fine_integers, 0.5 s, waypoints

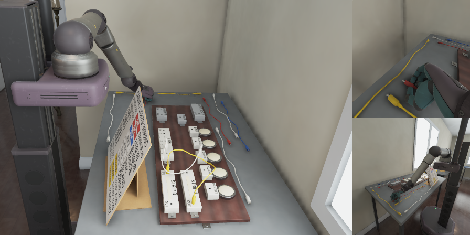R 296 624 797, -12 51 -85, 97 23 0, 3, tips 18 32 106, 19 57 107, 6 43 74, -10 40 66, -21 39 59. Base. Camera 259 -981 1510, 12 88 -46, 99 -11 6
29561,62423,79667,-16527,-20884,-4694,318,1781,3213,10613,1864,5729,10740,642,4334,7432,-985,4027,6596,-2103,3922,5933,0,0,0

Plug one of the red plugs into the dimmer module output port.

30016,62499,82042,-17340,-19833,-3631,0,1857,3967,10284,1958,5119,10466,648,4345,6921,-982,4022,6110,-2039,3979,5483,-2,3,0
